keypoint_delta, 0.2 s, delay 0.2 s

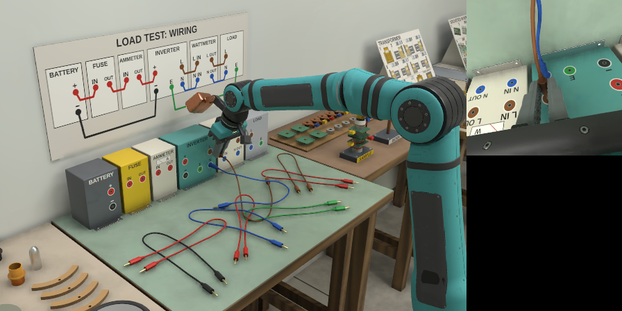R -43 644 1434, -31 90 29, -69 0 -72, 11. Camera 742, 0 42 91, 100 0 0

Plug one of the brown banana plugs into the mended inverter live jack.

R490500509493500491508500507
